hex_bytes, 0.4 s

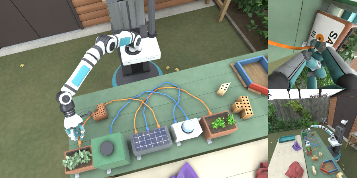R -408 950 211, 16 71 -68, -45 -57 -69, 29, tips 0 30 96, 7 -7 149, 16 22 108, -9 7 149, 16 4 113. Base. Camera 1028, -9 88 47, 100 10 0

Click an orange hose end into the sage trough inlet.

7E27C28A98D07627F7E80800800800800800800800800800800800800800800800800800800
